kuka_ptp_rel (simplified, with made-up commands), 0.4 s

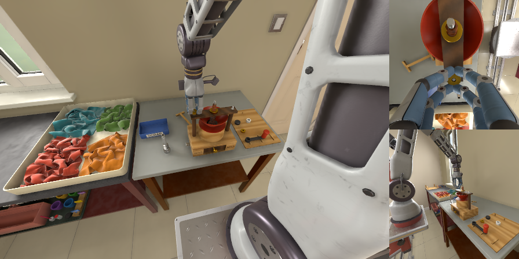R joints -11 13 118 0 50 -168, 730 87 231, -1 0 -100, -100 1 1, 0, tips 19 -6 146, 18 7 147, -18 1 145, -18 -6 145. Torso joints 372. Camera 304 174 583, 67 -14 -73, -21 -98 0

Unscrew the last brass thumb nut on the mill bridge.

PTP_REL {A1 0.10, A2 0.01, A3 -0.02, A4 0.24, A5 -0.01, A6 30.32}
GRIP(18.3)
SET_thumb({thumb_x 0.6, thumb_y -8.3, thumb_z 1.1})
SET_index({index_x 0.0, index_y 8.5, index_z 1.5})
SET_middle({middle_x 0.0, middle_y 9.8, middle_z 2.1})
SET_ring({ring_x 0.0, ring_y -8.9, ring_z 2.6})
